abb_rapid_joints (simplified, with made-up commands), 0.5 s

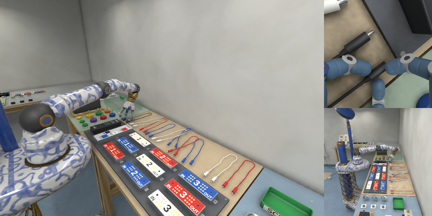R joints -25 79 -6 29 16 94 -98, 556 266 4, -42 1 -91, -44 87 21, 21, tips 0 -18 131, 17 9 132, -15 10 132. Torso joints 571. Base. Camera 53 -718 538, 62 69 -37, 75 -66 1
MoveAbsJ [-25.0,79.2,-5.6,29.1,15.6,94.4,-98.2], v10, fine, tool0;
g_MoveTo 21.4;
Set_thumb [0.0,-18.3,131.4];
Set_index [17.3,9.1,131.6];
Set_middle [-15.4,9.6,132.0];
Set_torso [571.3];
Set_base [0.0,0.0,0.0];

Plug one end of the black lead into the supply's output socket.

MoveAbsJ [-24.9,80.5,-5.5,27.8,15.6,94.6,-98.1], v20, fine, tool0;
g_MoveTo 13.2;
Set_thumb [0.0,-17.4,132.2];
Set_index [13.3,8.1,132.6];
Set_middle [-9.7,5.5,132.5];
Set_base [-0.1,0.0,0.0];
